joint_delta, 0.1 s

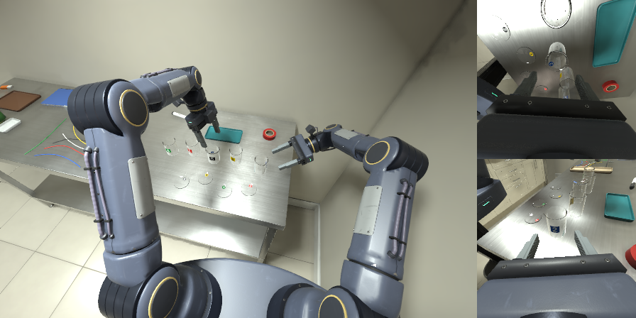R joints 9 68 2 56 37 88 52, 559 -72 58, -32 87 -39, 93 35 3, 72. L joints -7 42 -11 68 1 75 67, 562 194 139, -9 -24 -97, 93 -37 1, 78. Torso joints 516. Camera 50 11 673, 62 9 -78, 15 -99 0

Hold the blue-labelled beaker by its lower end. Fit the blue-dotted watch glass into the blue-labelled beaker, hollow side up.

R506515504491509509510500 L500503496502505496516500
